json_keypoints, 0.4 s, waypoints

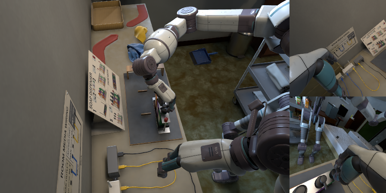R 592 4 196, -3 0 -100, -74 67 2, 13, tips 21 39 153, 33 72 154, 9 74 154. L 566 414 513, 0 0 -100, -100 0 0, 119, tips 21 13 152, 30 -130 154, 6 -130 154. Base. Camera 685 579 1054, 1 -59 -81, -100 -2 0
{"right": {"points": [594.9, 3.9, 316.4, 604.2, -7.2, 196.1, 579.5, 14.8, 196.7], "thumb": [20.7, 39.4, 153.2], "index": [33.2, 71.9, 154.4], "middle": [9.0, 73.8, 154.3]}, "left": {"points": [566.6, 413.8, 633.0, 497.0, 413.7, 513.1, 636.0, 413.7, 512.9], "thumb": [21.4, 13.5, 151.9], "index": [29.9, -129.6, 153.6], "middle": [5.8, -130.1, 154.5]}, "base": [0.0, 0.0, 0.000]}

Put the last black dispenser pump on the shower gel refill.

{"right": {"points": [594.4, 4.1, 313.9, 599.1, -2.9, 193.8, 583.9, 10.8, 194.1], "thumb": [21.3, 50.5, 150.3], "index": [32.3, 67.1, 152.9], "middle": [8.7, 68.6, 152.2]}, "left": {"points": [566.4, 413.8, 633.1, 496.8, 413.7, 513.2, 635.8, 413.7, 513.0]}}
